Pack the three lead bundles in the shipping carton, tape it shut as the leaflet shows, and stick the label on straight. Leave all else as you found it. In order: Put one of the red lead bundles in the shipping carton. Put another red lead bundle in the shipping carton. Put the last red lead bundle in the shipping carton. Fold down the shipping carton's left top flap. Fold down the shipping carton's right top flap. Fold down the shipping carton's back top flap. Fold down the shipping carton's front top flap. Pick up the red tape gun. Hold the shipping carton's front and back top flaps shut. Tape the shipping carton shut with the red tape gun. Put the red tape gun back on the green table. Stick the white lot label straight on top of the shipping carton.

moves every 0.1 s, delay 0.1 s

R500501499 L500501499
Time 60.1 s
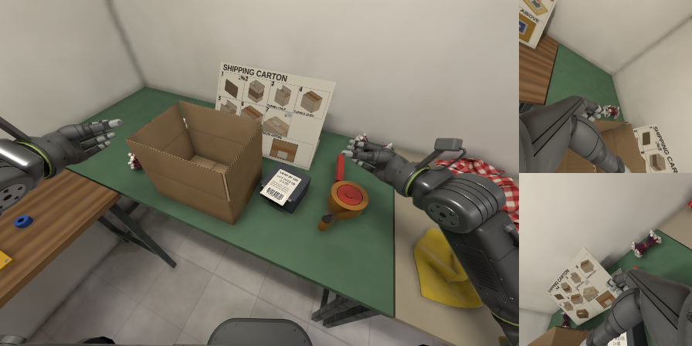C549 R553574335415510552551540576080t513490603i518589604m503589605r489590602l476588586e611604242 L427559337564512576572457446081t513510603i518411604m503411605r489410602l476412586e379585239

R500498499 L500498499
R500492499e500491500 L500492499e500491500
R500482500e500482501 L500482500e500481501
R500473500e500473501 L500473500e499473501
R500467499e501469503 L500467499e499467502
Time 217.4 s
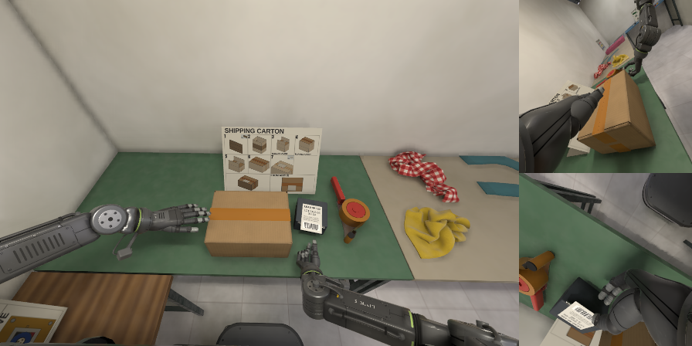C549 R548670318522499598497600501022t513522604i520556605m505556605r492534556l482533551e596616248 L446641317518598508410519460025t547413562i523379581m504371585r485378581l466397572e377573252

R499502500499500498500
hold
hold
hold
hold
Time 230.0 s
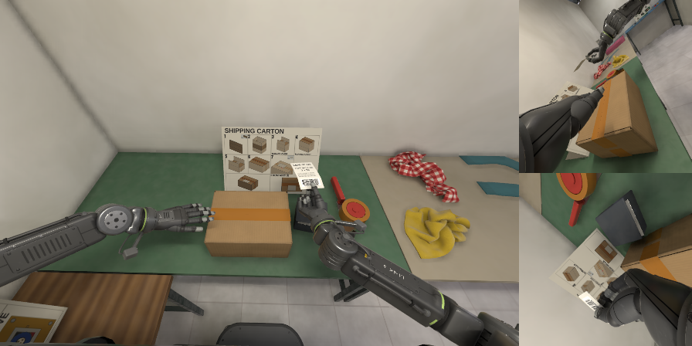C549 R541618344488460591484591538000t513530605i518542603m506541602r492534556l482533550e604610248 L449641318518598508410519460025t547413562i523379581m504371585r485378581l466397572e377575253

R483479511514471500500
R482482507512470499500
R481487503509469497500
R481492499507469496500
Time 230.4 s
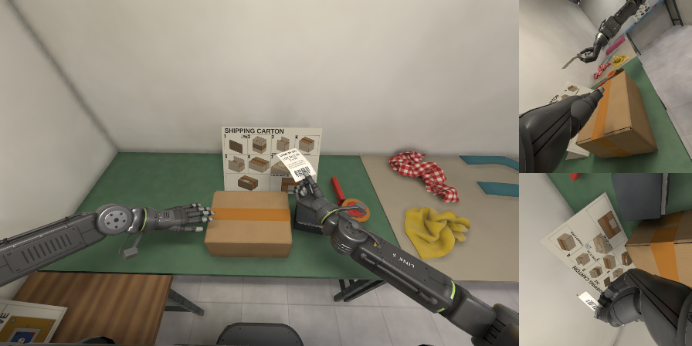C549 R535611348462447576470585544000t513530605i518542603m506541602r492534556l482533550e608606251 L449641318518598508410519460025t547413562i523379581m504371585r485378581l466397572e377575253

R480497496504469494500
R479502493502469492500
R478508490500469490500
R478513487499470488500
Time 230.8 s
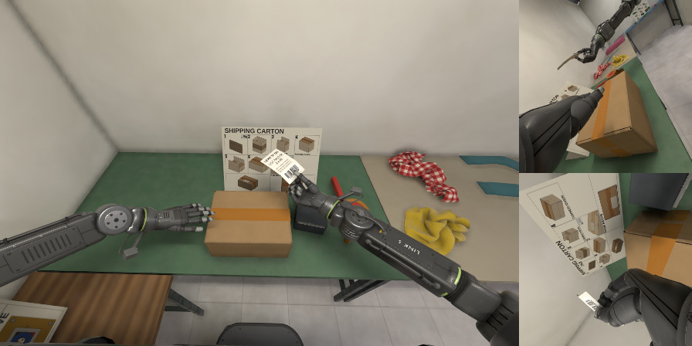C549 R527609346437447556462585537000t513530605i518542603m506541602r492534556l482533550e610602255 L449641318518598508410519460025t547413562i523379581m504371585r485378581l466397572e377575253

R478518484497471486500
R478522482496473483500
R478527481494474481500
R478531480493476479500
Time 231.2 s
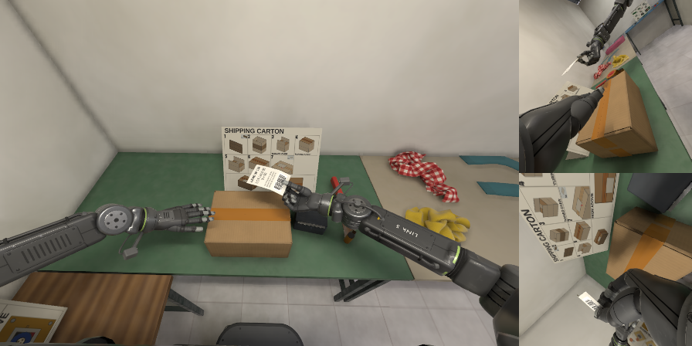C549 R518616340414461532467592521000t513530605i518542603m506541602r492534556l482533550e612593267 L449641318518598508410519460025t547413562i523379581m504371585r485378581l466397572e377575253

R478533479492478477500e494475536
R478534478492481475500
R479532478493484474500
R481530480494487475500
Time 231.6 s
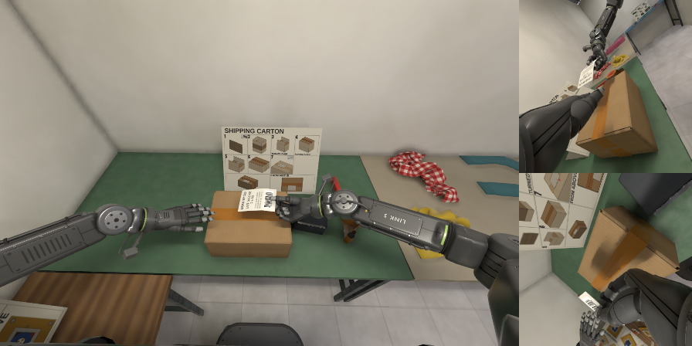C549 R511626334403483516484598509000t513530605i518542603m506541602r492534556l482533550e610588275 L449641318518598508410519460025t547413562i523379581m504371585r485378581l466397572e377575253

R483526482494489478500
R486522486495491481500
R491515490497494487500
L501500499
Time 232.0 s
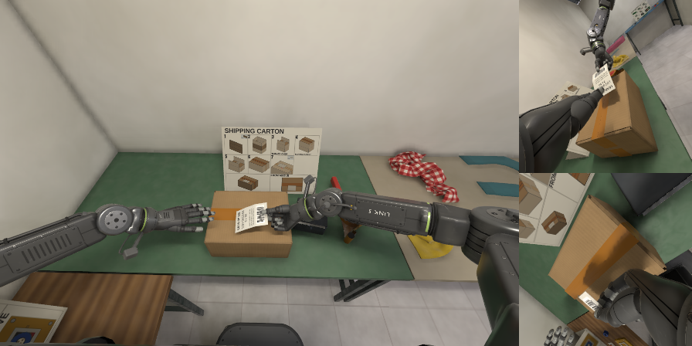C549 R505635328400508504508600502000t513530605i518542603m506541602r492534556l482533550e605581287 L449641318518598508410519460025t547413562i523379581m504371585r485378581l466397572e377575253

hold
hold
hold
hold
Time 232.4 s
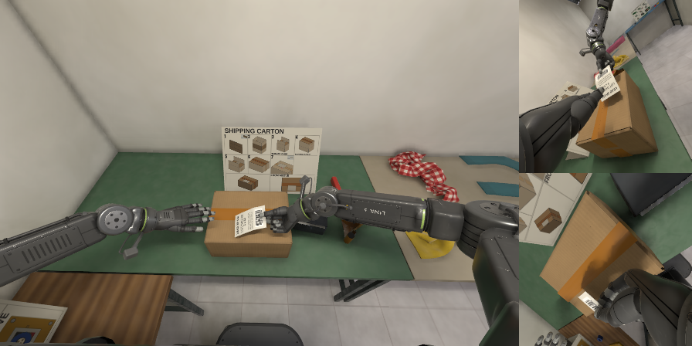C549 R505636327401511502511599502000t513530605i518542603m506541602r492534556l482533550e604581287 L449641318518598508410519460025t547413562i523379581m504371585r485378581l466397572e377575253

L500501499
R500501499
R500508500500503500500
R500516500501505500500
R500522500501506499500
R500524500501505498500
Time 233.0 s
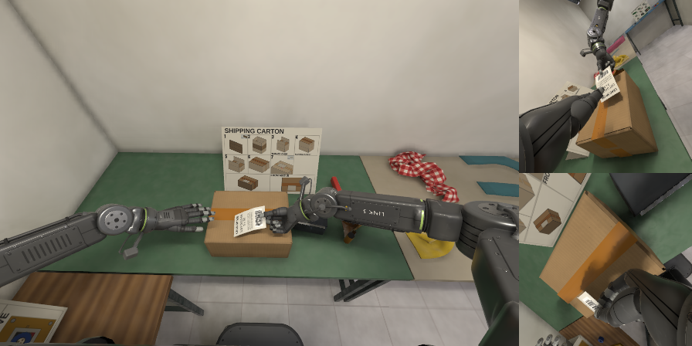C549 R505638328401511505511599501000t513530605i518542603m506541602r492534556l482533550e604581287 L449641318518598508410519460025t547413562i523379581m504371585r485378581l466397572e377575253

R500523499500503495500
R499521499500502491500
R499517499499501485500
R499513500499500480500e484488520
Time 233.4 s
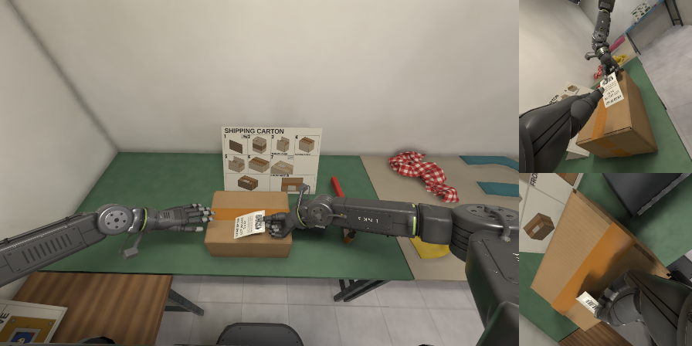C549 R505645328401515509515599501000t513530605i518542603m506541602r492534556l482533550e601584288 L449641318518598508410519460025t547413562i523379581m504371585r485378581l466397572e377575253

R498509500498500478500e481486522
R498506501499500478500
R498503501499501480500
R498502500499501483500
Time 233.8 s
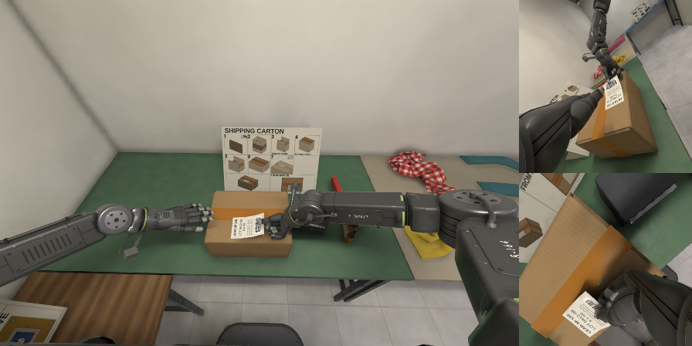C549 R504649328407535508536593499000t513530605i518542603m506541602r492534556l482533550e597580294 L449641318518598508410519460025t547413562i523379581m504371585r485378581l466397572e377575253

R498501500499501488500
hold
hold
hold
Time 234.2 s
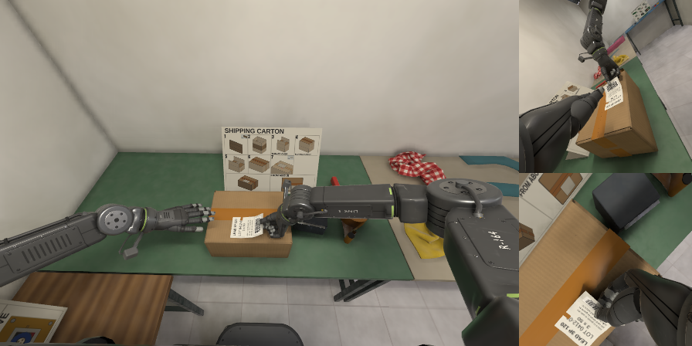C549 R504650328414550508550587498000t513530605i518542603m506541602r492534556l482533550e592578298 L449641318518598508410519460025t547413562i523379581m504371585r485378581l466397572e377575253

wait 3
R500501498
hold
hold
R500500498
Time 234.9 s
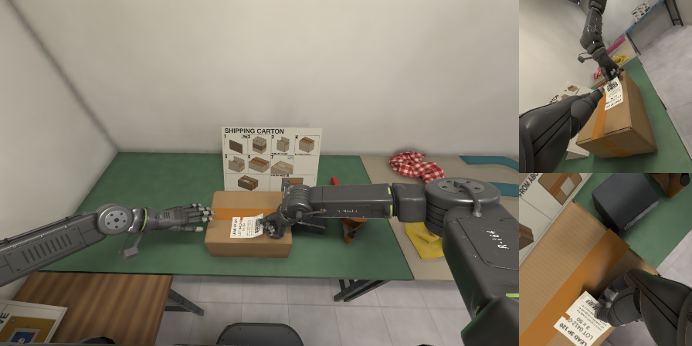C549 R504650328414550508550587498000t513530605i518542603m506541602r492534556l482533550e592578298 L449641318518598508410519460025t547413562i523379581m504371585r485378581l466397572e377575253

hold
hold
hold
L509506499
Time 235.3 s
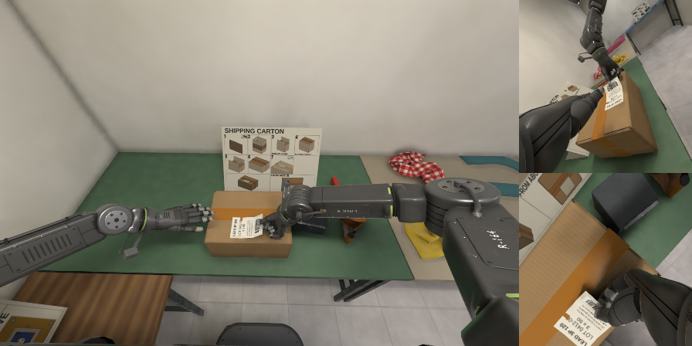C549 R504650328414550508550587498000t513530605i518542603m506541602r492534556l482533550e592578298 L449641318518598508410519460025t547413562i523379581m504371585r485378581l466397572e377575253

L517511499
L527517499
L531520499
L535521499
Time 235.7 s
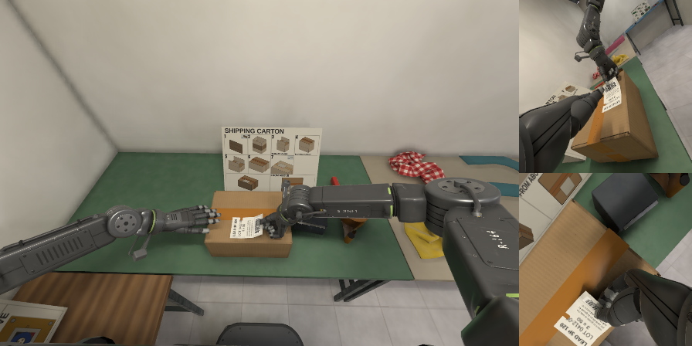C549 R504650328414550508550587498000t513530605i518542603m506541602r492534556l482533550e592578298 L454644318518598508410519460025t547413562i523379581m504371585r485378581l466397572e379579254

L536522499
L536522499
L534523499
L527524499
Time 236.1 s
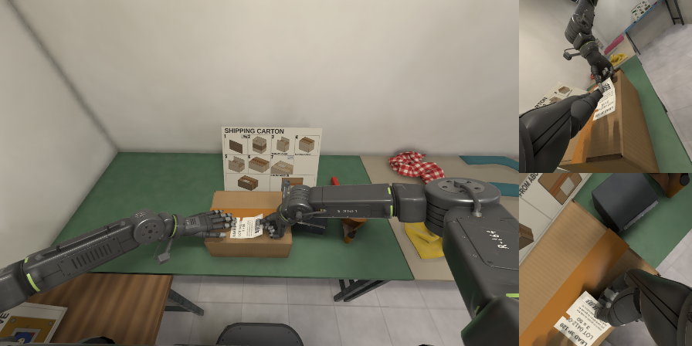C549 R504650328414550508550586498000t513530605i518542603m506541602r492534556l482533550e592578298 L465651318518598507410519460025t547413562i523379581m504371585r485378581l466397572e384589258

L518524498
L510523498
L504522499
L501520499
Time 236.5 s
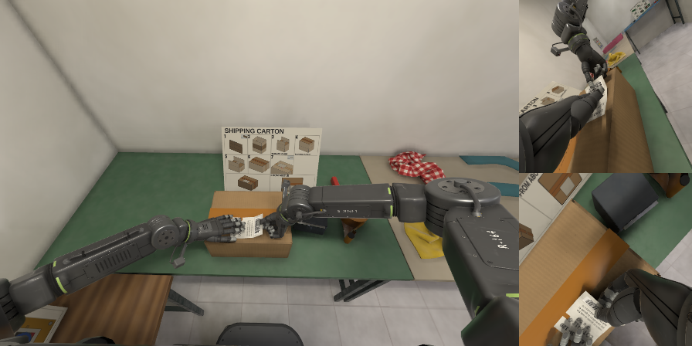C549 R504650328414550508550587498000t513530605i518542603m506541602r492534556l482533550e592578298 L471659318518598507410519460025t547413562i523379581m504371585r485378581l466397572e390596259

L500518499
L500516499
L500514499
L500514499i500501501m500501502
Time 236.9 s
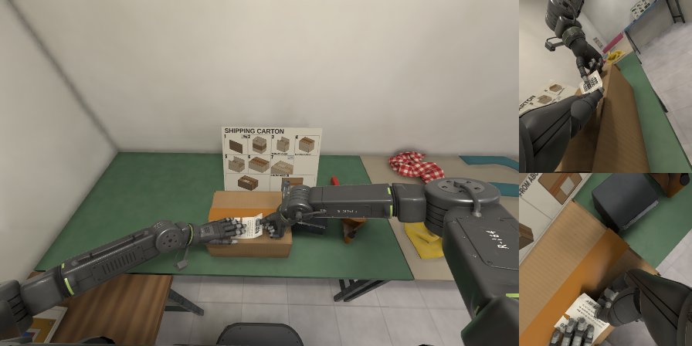C549 R504650328414550508550587498000t513530605i518542603m506541603r492534556l482533550e592578298 L472663318519598508411520460027t547413562i523378580m504369582r485377581l466397572e392599259

L500514499r500501501
Li500502502r500502502
Li500503503m500504506
Lm500505507r500503504
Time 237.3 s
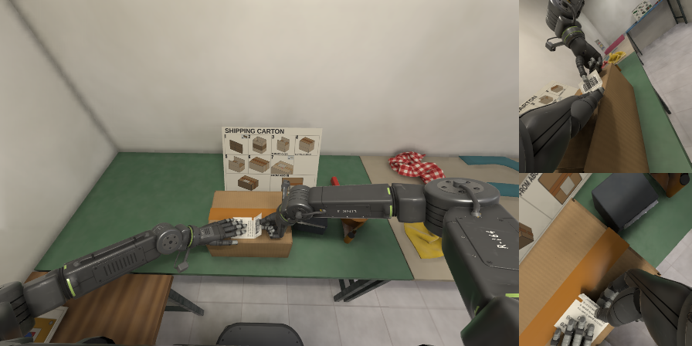C548 R504650328414550508550586498000t513530605i518542603m507543603r492534556l482533550e592578299 L472665318521597510411524460029t547413562i523376577m504366579r485375578l466397572e392599259

Li500504504m500506508r500504504
Li500504504m500507509r500504504
Li500505504m500508510r499505505
Rt500501500m500499499 Li500505505m500508510r499505505
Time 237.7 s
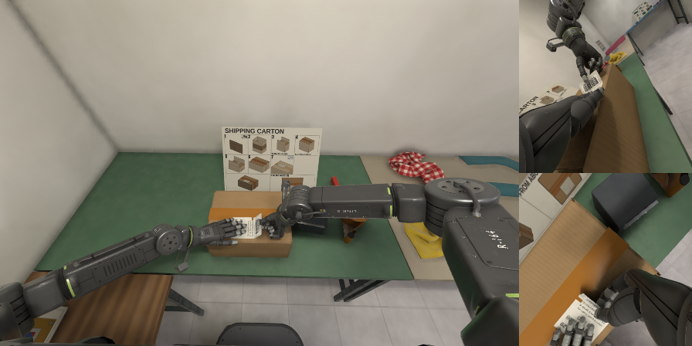C548 R504650328414550508550586498000t513530605i518542603m506543603r492534556l482533550e592578299 L472665318522597511411524460029t547413562i523377578m504367580r485376579l466397572e392599259

R501499500t501500500i500501500m500500501 Li500505504m500509510r500505505
R501498500t500499500m500501500 Li500507506m500510511r500505504
Rt500498500i500502500m500502500 Li500508507m500510511
R503498501t500497500i500502500m500502499 Li500506507m500511512r499504502
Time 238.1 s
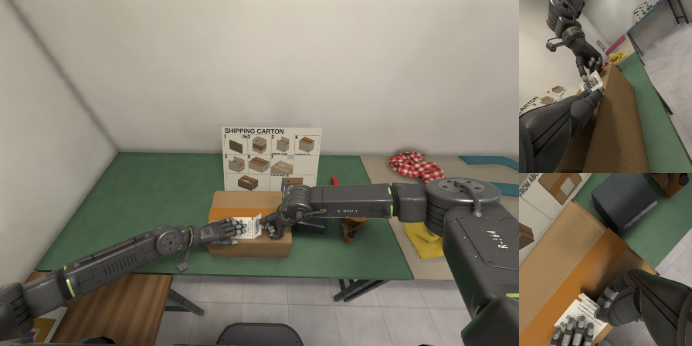C548 R504650328414550508550587498001t513530605i518543604m507544604r492534556l482533550e592578299 L472665318522597511411524460028t547413562i523378577m504367581r485376579l466397572e392600259

R506499501t500496500i500503500m500502499 Lr500505504
R510499500t500493500i500510501m501510500 Li500506508m500512513r500505505
R513500500t500495500i501512501m500511501 Li500507508m500515515
R517499500i501511500m498510500 Li500507509r500505506
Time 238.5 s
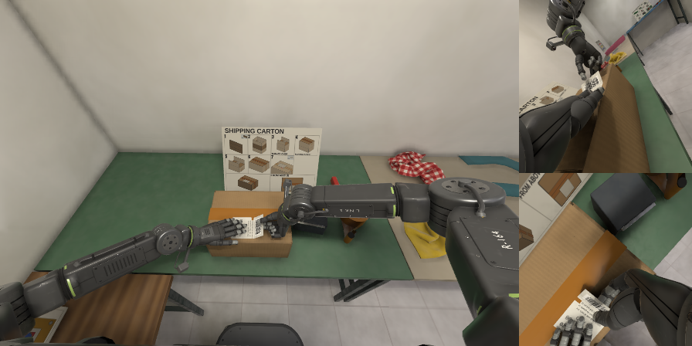C548 R505649328414550508550587498015t513524605i518552605m507552605r492534556l482533550e593577298 L472665318522597511411524460028t547413562i523377578m504367581r485377578l466397572e392600259

R521499500t500500499i502507500m498507499 Li500508509m500514514r500505506
R529495500500503500500i501500500m498505499 Lr500505507
R537487499500507500500i500497501m498504499 Li499507508m499514514
R544478499500511500500i500496500 L498510498m499515515
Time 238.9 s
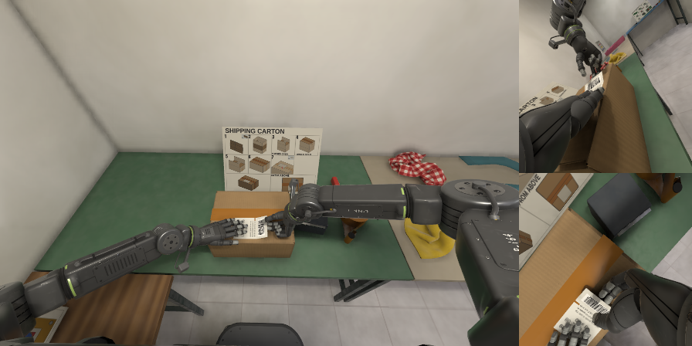C549 R512647328414550511550587497023t513523604i520558605m505560606r492534556l482533550e599576295 L473665318522597511411524461028t547413562i524377578m505368581r485376579l466397572e393600259

R547470500500515502500m500498498 Lm498515515r499506508
R543468502501517504500i500499500m501496500e539477470 Li498508509m498515515r500506507
R543468505501519507500e538480465 Li499508509m499516516r500506507
R542469507502519509500e535482463 Li499509509m499516516
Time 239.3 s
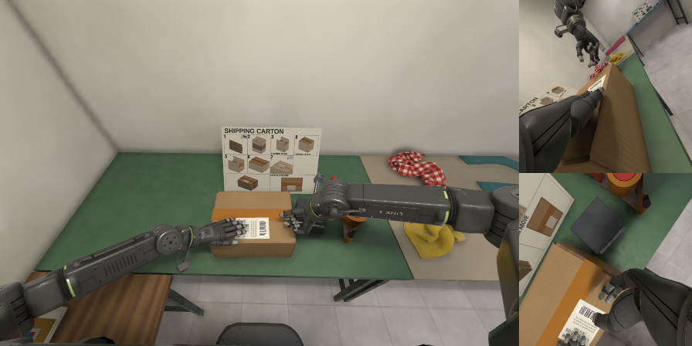C548 R524639329415547524546588490021t513523604i520556605m505558605r492534556l482533550e608571288 L472665318522597511411525461027t547413562i523378579m504369582r485377580l466397572e392600259

R539471508502518510500 Li499509510m499517517r500507508
R534474507502517509500m500499500 Li498510510m499518517
R529478506501515508500 Lm499519518r501507507
R522484505501511506500 Lm499519518
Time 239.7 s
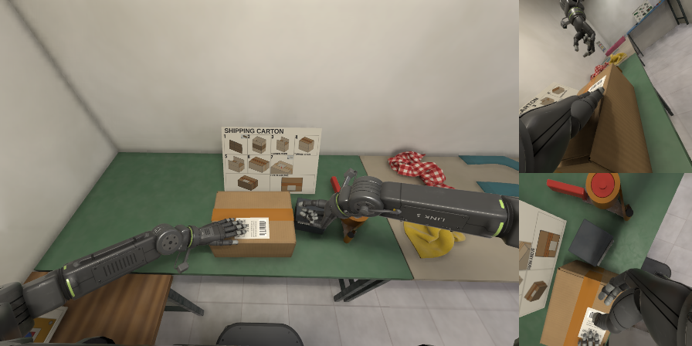C548 R536629331418538542535592484020t513523604i520556605m505556605r492534556l482533550e618565277 L472664318522597511412525461026t547413562i522379581m504369583r484378581l466397572e392599259

Lm499520518
Li499509509r501507507
R501500502
Lm499520517
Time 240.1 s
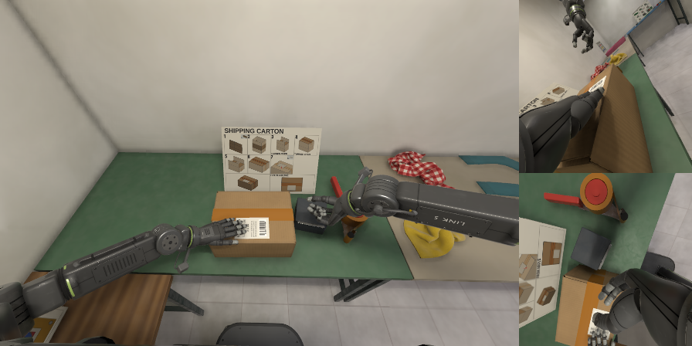C548 R541625332419534548530594483020t513523604i520556605m505555605r492534556l482533550e622564271 L472664318523597511412525461026t547413562i523380581m504370584r485379582l466397572e392599259

hold
Lr502506507
hold
R499502501
R499502502 Lr501505505
Lm499520517
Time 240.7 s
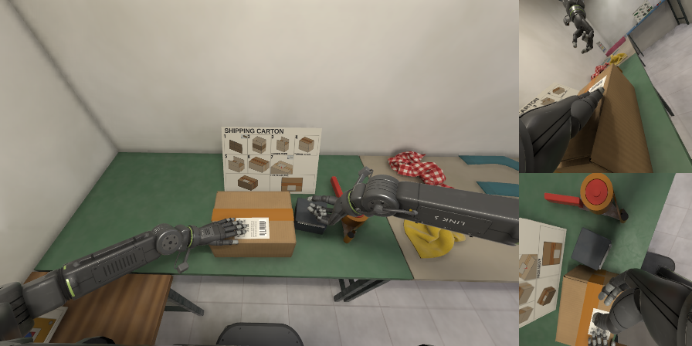C548 R541625333419534548530594483020t513523604i520556605m505555605r492534556l482533550e622564271 L472664319523597512412525461026t547413562i523380581m504370585r485378582l466397572e392599259

R499502502
Lm498521517r502506506
hold
R499501501
L496512499m499522517
L495506499
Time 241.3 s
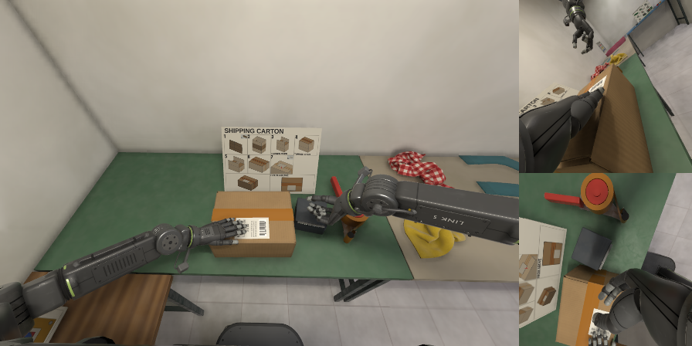C548 R541625333419534548530594483020t513523604i520556605m505555605r492534556l482533550e622564271 L472664319523597511412525461025t547413562i523380582m504371585r485379582l466397572e391599259

L496498499
L496488499m499522517
L498481499m499522517r501504504
L507481498i499506505r500501501
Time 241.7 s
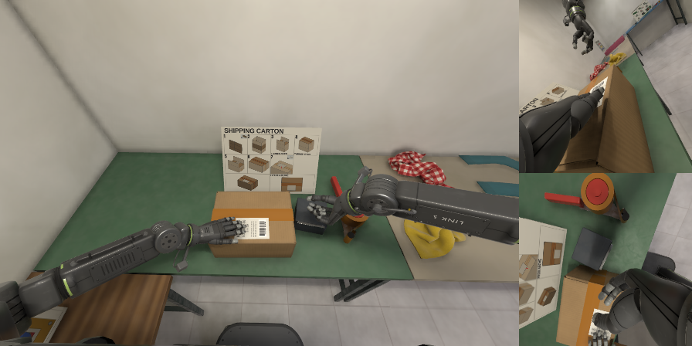C549 R541625333419534548530594482020t513523604i520556605m505555605r492534556l482533550e622564271 L472661318521597510411523461019t547413562i522385587m503377591r487383587l466397572e391598259

L520485498498499503500i500497497m499515510r499496496
L531492498i501493494m500508505r499495495
L538496498i501493493m501501501
L539500498500499501500i501495495m501496498r499498498
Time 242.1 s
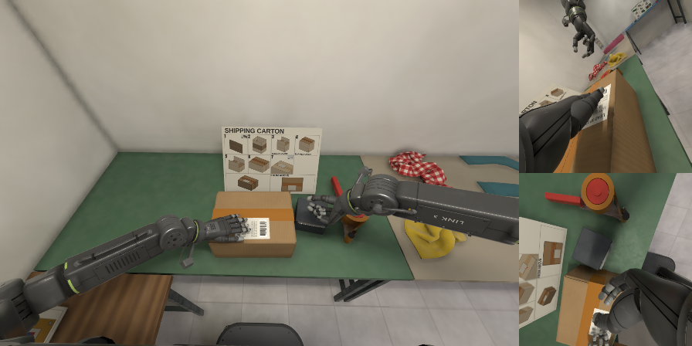C549 R541625333419534548530594482020t513523604i520556605m505555605r492534556l482533550e622564271 L478657317518598508411520460013t547413562i522383585m502393603r486380583l466397572e392600260

L536504498m501491494
L527510498m501485489
L516516498i500500499m501486490
L508519498m500491492
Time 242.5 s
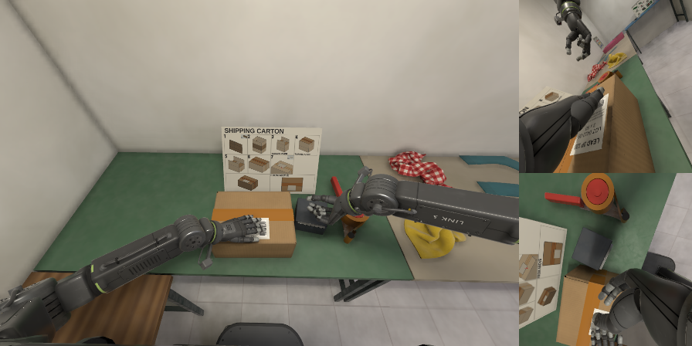C549 R541625333419534548530594482020t513523604i520556605m505555605r492534556l482533550e622564271 L489659317517598508411519459022t547413562i523379582m504378593r485378582l466397572e401608262

L502520499m500494493
L500519499m500498498
L499518499m500498498
L500514499r500500499
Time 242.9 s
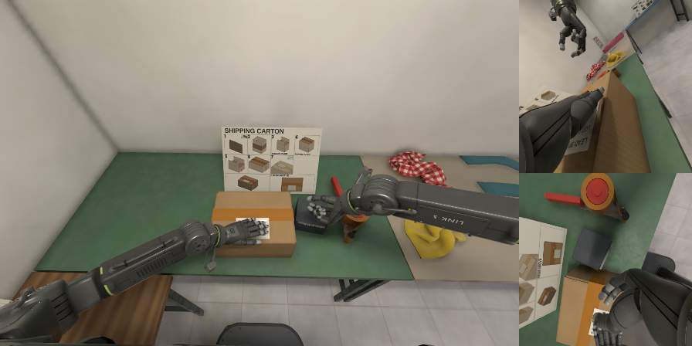C549 R541625333419534548530594482020t513523604i520556605m505555605r492534556l482533550e622564271 L490664317519598509411521459027t547413562i523378579m504368582r485377580l466397572e403609262

L500510499m500502502r500501501
L500501499i500503504r501503503
L500490500i500504505m501505507r501502503
L496481500i500504506m501506508r501503504
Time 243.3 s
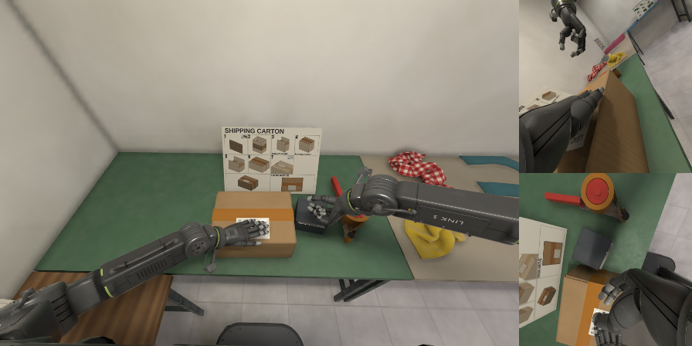C549 R541625333419534548530594482020t513523604i520556605m505555605r492534556l482533550e622564271 L490664317520598510411522459028t547413562i522377578m503367580r485376578l466397572e403609261

L491474500i500502503r501503504
L481478499m500503503r500502502
L472486499m500500499r500500501
L464495499i500499499m500499498
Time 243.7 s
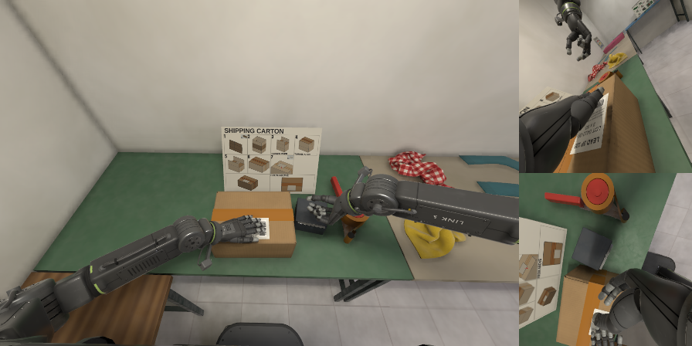C549 R541625333419534548530594482020t513523604i520556605m505555605r492534556l482533550e622564271 L487657317517598509411519459024t547413562i522380582m504373588r486379583l466397572e400607262

L461499499
L461502499
L464505499i500500499r500499499
L473511499i500501500
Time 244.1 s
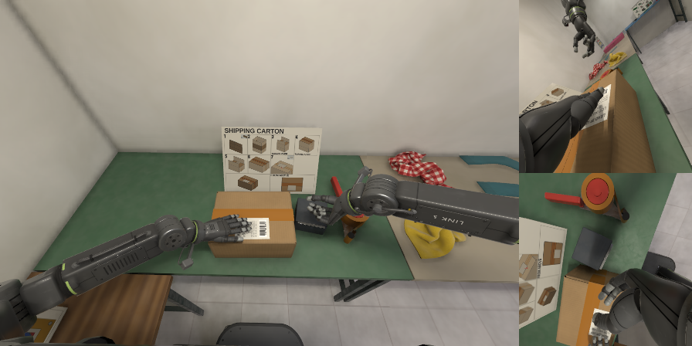C549 R541625333419534548530594482020t513523604i520556605m505555605r492534556l482533550e622564271 L475656317517598508411519459025t547413562i522379581m504372586r486378582l466397572e392599260

L484517499
L493520499r500499499
L498520499
L499518499
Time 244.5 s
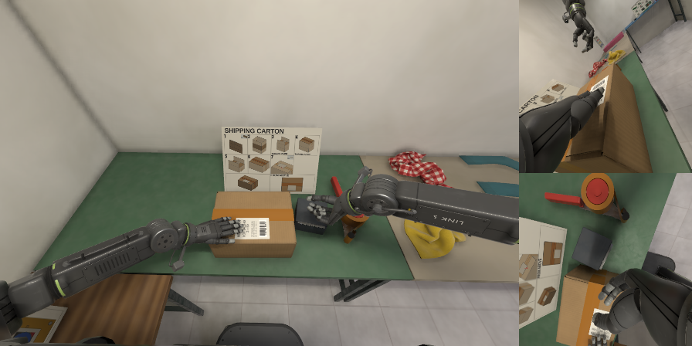C549 R541625333419534548530594482020t513523604i520556605m505555605r492534556l482533550e622564271 L469662317517598508411519459025t547413562i522380581m504372585r485377581l466397572e390597258

L500516499m500499500
L500513499i500499500m499500500
Li500499500m499502503r500502502
Li500502503m499505506r500502502
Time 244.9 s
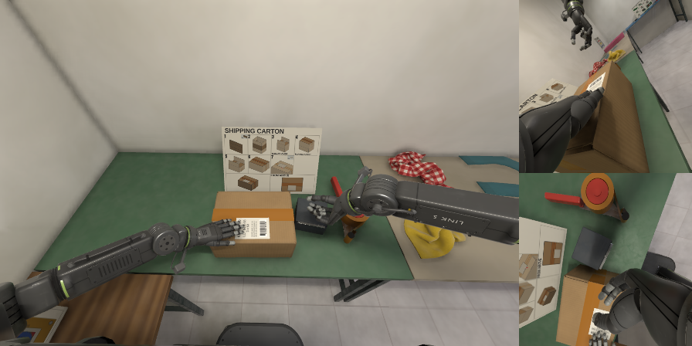C548 R541625333419534548530594482020t513523604i520556605m505555605r492534556l482533550e622564271 L470665317519598509411521459029t547413562i522376577m504366579r485375578l466397572e390598259

Lm500507509r500503504
Li500504505r500504505
Li500504505m500508510
Li500505506m500508510r500505505
Li500505506m500507509r500506506
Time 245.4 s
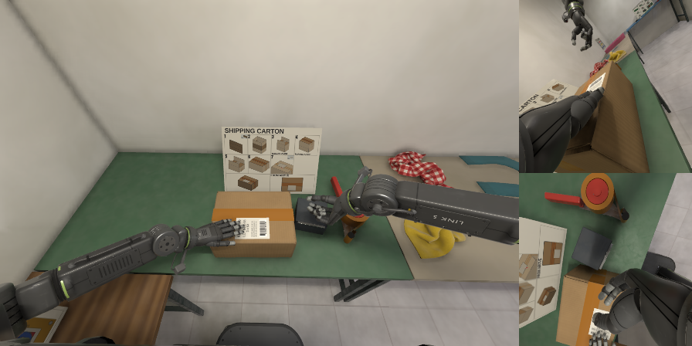C548 R541625333419534548530594482020t513523604i520556605m505555605r492534556l482533550e622564271 L470665317520597510412523459029t547413562i522376577m504367580r485375578l466397572e390598259

Rt500495500i500505500m500505500 L499503499i500506507m500508510r500506506
Rt500489500i500510500m500511500 L499495499i500507507m500510511r500507508
Rt500484500i500515500m500516500 L497485500i500507508m500511512r500508508
Rt500482500i500517500m500517500 L494473501498499503500r501507507
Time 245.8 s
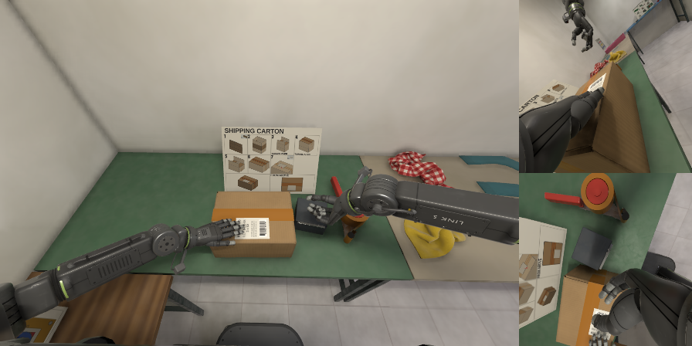C549 R541625333419534548530594482029t513519604i520560605m505560605r492534556l482533550e622564271 L470664317520597510412522459027t547413562i522379580m503369583r485378581l466397572e390598258

Rt500484500i500516500m500515500 L487463503499497501500i500504505
Ri500510500 L476454507500493499500i500498498m500501500r500498499
L466450510501490498500i500496495m500495495r500496497
L459447513502488497500m500493493r500496496
